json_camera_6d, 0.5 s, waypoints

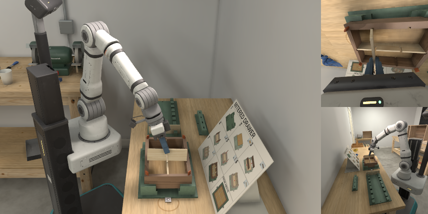R 23 168 1214, 34 90 29, -3 -29 96, 5. Camera 1717, 1 -88 -48
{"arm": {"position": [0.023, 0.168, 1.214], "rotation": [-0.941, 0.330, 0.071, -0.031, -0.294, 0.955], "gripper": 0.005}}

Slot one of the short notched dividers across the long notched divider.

{"arm": {"position": [0.025, 0.174, 1.218], "rotation": [-0.940, 0.332, 0.073, -0.026, -0.285, 0.958], "gripper": 0.000}}
